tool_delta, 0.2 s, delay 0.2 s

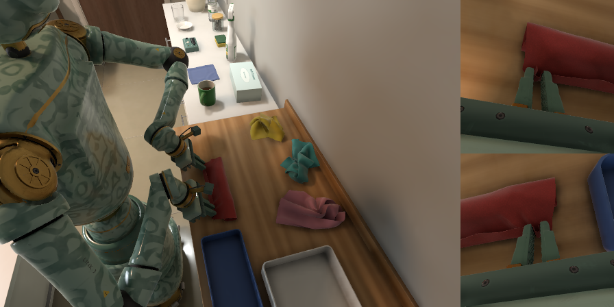R -68 741 391, 51 85 12, 23 0 -97, 11. L -111 741 571, 51 85 12, 23 1 -97, 12. Base. Camera 767, -1 77 64, 100 1 0

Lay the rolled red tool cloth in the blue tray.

R495502494500505500516 L495497495500505500515 B500500500
